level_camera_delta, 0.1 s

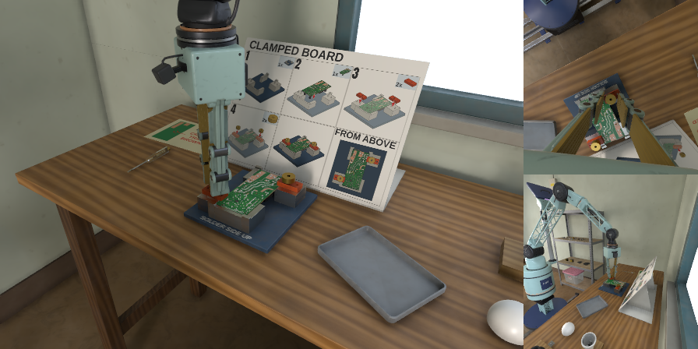R -81 356 584, 0 100 0, -40 0 92, 34. Camera 440, 1 51 86, 100 -1 0

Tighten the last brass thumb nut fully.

R500500500500460500500
